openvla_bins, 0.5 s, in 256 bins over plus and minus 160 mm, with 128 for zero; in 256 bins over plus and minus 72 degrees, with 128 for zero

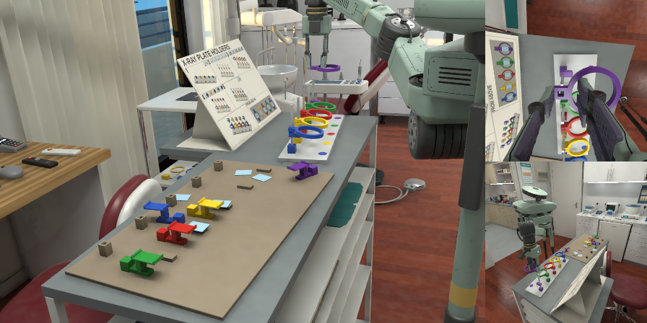R 235 -316 1508, 4 92 38, 95 8 -30, 32. Base. Camera 468, -7 -93 -37

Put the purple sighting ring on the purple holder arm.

128 150 135 130 128 129 54 128 128 128
